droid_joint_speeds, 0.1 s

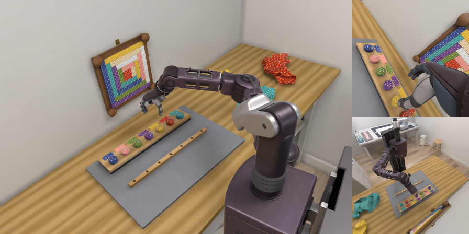R joints 95 56 -86 83 80 -63 19, 604 -284 167, 1 0 -100, 99 17 1, 55, tips 12 5 105, 20 73 106, 5 73 105, -8 34 54, -18 33 50. Torso joints 599. Base. Camera -37 399 881, 47 -62 -63, -83 -55 -9

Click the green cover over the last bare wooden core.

[-0.02, 0.23, -0.03, 0.06, 0.09, 0.07, -0.18, 0.31, 0.000, 0.000, 0.000, 0.000, 0.000, 0.000, 0.000, 0.000, 0.000, 0.000, 0.000, 0.000, 0.000, 0.000, 0.000, 0.002, 0.000, 0.000, 0.00]
